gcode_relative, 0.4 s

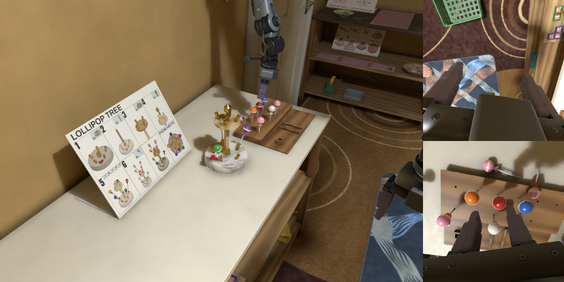R 77 -449 157, 5 -12 -99, -81 -59 3, 41. L 534 284 308, 0 0 -100, 0 -100 0, 94. Base. Camera 1113 354 814, -56 -60 -57, -73 68 1

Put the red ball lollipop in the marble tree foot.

T1 G91 G1 X-8.6 Y-9.0 Z-17.2 A1.9 B0.6 C-0.4 S40.5
